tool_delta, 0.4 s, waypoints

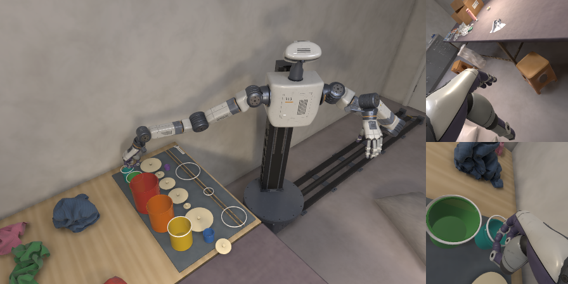R -479 1157 1240, 6 100 0, -95 6 -31, 0, tips 18 38 106, 19 52 108, 7 45 63, -10 42 57, -22 41 52. L 698 911 1089, 0 100 0, -4 0 100, 96, tips 15 12 123, 21 -106 124, 4 -106 125, -13 -107 122, -28 -104 102. Base. Camera 1253, -1 62 78, 100 2 0

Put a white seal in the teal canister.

R500501504500498500501t501504498i501495497m500500500r500500500l501499500 L500500500 B500500500
